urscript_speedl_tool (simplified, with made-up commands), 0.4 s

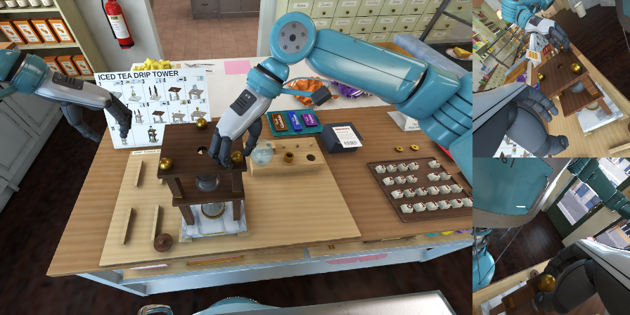R 2 331 272, -2 100 -2, -83 -3 -55, 33, tips 15 23 124, 23 71 125, 7 71 125. L -271 315 322, 0 100 0, -94 0 -35, 36, tips 16 -21 124, 24 -72 125, 6 -72 125. Base. Camera 1438, 0 78 63, 100 0 0

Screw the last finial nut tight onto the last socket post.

right: speedl(in_tool([-0.003, -0.001, -0.001, 0.00, 0.03, -1.47]), a=5)
right: rq_move(199)
right: set_thumb([0.000, 0.016, 0.000])
right: set_index([0.002, -0.019, 0.001])
right: set_middle([0.000, -0.019, -0.001])
left: speedl(in_tool([0.000, 0.000, 0.000, 0.00, 0.00, 0.00]), a=5)
left: rq_move(161)
left: set_thumb([0.000, 0.000, 0.000])
left: set_index([0.000, 0.000, 0.000])
left: set_middle([0.000, 0.000, 0.000])
set_base([0.000, 0.000, 0.000])
